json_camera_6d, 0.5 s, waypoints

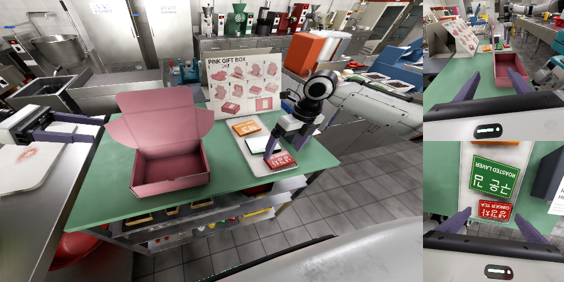R 271 42 537, 0 70 71, 95 -22 22, 128. L -366 -34 440, 90 9 42, 28 63 -73, 80. Base. Head -15 46. Camera 478, 0 -70 -72
{"right": {"position": [0.271, 0.042, 0.537], "rotation": [-0.305, -0.680, 0.666, 0.952, -0.215, 0.216], "gripper": 0.128}, "left": {"position": [-0.366, -0.034, 0.440], "rotation": [0.332, -0.774, -0.540, 0.276, 0.627, -0.728], "gripper": 0.080}, "base": [0.000, 0.000, 0.000], "head": [-0.269, 0.799]}

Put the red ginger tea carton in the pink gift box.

{"right": {"position": [0.271, 0.042, 0.537], "rotation": [-0.304, -0.681, 0.666, 0.953, -0.217, 0.214], "gripper": 0.128}, "left": {"position": [-0.367, -0.038, 0.442], "rotation": [0.333, -0.736, -0.589, 0.217, 0.668, -0.712], "gripper": 0.080}, "base": [0.000, 0.000, 0.000], "head": [-0.269, 0.799]}
